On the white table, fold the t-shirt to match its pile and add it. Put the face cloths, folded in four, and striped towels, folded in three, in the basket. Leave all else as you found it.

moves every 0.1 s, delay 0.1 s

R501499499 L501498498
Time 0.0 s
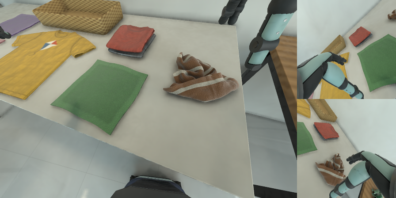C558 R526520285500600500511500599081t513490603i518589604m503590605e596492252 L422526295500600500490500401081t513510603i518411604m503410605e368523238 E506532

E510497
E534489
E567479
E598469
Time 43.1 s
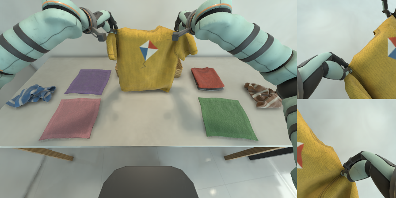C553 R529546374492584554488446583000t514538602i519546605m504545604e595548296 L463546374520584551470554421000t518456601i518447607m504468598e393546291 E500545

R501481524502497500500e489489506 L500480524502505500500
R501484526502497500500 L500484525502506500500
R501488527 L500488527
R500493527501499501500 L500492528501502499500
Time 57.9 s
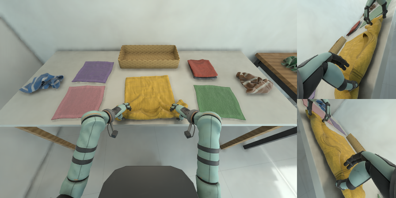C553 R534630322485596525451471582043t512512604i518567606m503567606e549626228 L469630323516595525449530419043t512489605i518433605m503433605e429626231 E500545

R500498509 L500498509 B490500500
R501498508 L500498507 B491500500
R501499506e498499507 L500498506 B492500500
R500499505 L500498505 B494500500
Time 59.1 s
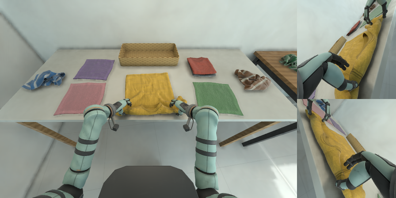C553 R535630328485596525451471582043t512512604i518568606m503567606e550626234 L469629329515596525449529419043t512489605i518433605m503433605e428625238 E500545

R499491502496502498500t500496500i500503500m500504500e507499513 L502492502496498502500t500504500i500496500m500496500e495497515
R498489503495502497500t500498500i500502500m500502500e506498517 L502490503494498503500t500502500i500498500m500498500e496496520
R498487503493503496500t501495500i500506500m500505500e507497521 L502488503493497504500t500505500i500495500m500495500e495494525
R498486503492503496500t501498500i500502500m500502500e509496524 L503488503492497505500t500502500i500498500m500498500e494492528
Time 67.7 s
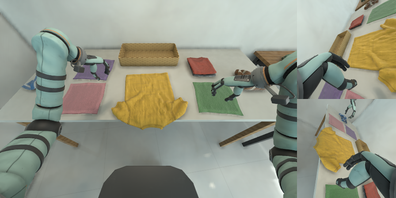C553 R570585316500600500422500563035t512516604i518563605m504564605e609596261 L446584347500600500443500418035t512485604i518437605m504437605e407592284 E500545

B501500500
B509500500
B522499499
B536499498
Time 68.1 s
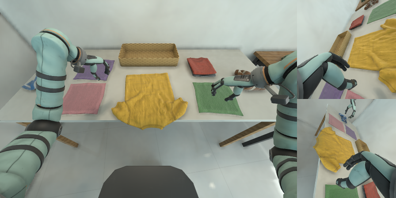C553 R570584317500600501422500563035t512516604i518563605m504564605e609596265 L446584348499600501443501418035t512485604i518437605m504437605e408593289 E500545

L500503506 B545499498
B547499498
B541499498
B530499498
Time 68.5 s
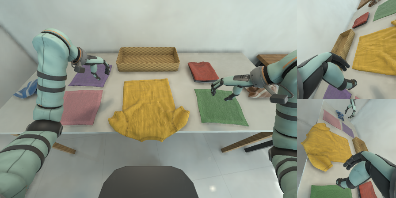C554 R570585316500600499422501563035t512516604i518563605m504564605e609595261 L446585347499600500443500418035t512485604i518437605m504437605e407592285 E500545

B515499499
hold
hold
hold
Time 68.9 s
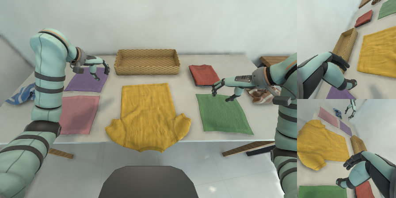C553 R570584315500600500422500563035t512516604i518563605m504564605e610595260 L446584346499600501443500418035t512485604i518437605m504437605e406592283 E500545

hold
hold
hold
hold
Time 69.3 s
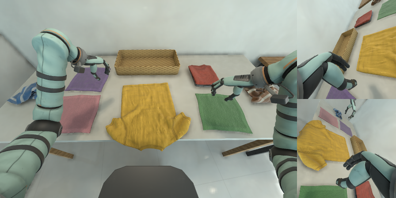C553 R570585316500600500422501563035t512516604i518563605m504564605e609595260 L446585347499600500443500418035t512485604i518437605m504437605e407592284 E500545

hold
hold
hold
R499503500e515491493 L500503500e484494499
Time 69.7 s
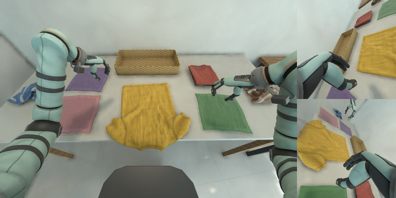C553 R570585316500600500423500563035t512516604i518563605m504564605e609596261 L446584347499600501443500418035t512485604i518437605m504437605e407593285 E500545

R500511500499500500500e537477482 L500511500e462486497
R500519500e544470478 L499519500e455485497
R500524500e537471479 L499524500e459486497
R500524500e527475483 L499525499499500499500e468489498
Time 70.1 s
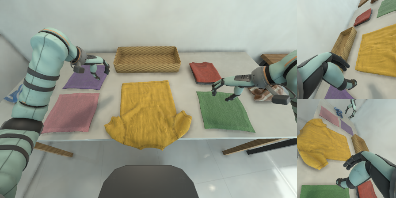C554 R570585314501600498423502563035t512516604i518563605m504564605e622582252 L446585345499600500443499418035t512485604i518437605m504437605e394583281 E500545

R500520499e519479488 L499521499e476492500
R500517498e514480491 L500517498e480492501
R500513498e510480493 L500511497501501499500e482490502
R500505497501500500500e506480494 Le486486501
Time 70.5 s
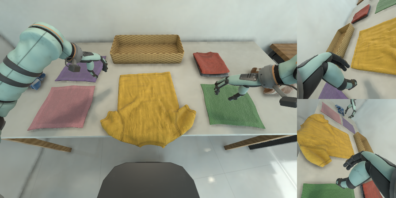C558 R570583307501600499423501563035t512516604i518563605m504564605e632557237 L446584338499600499443499418035t512485604i518437605m504437605e380564273 E500545

R499498497e502485497 L499497498501500500500
Re500492499 Le499493500
hold
hold
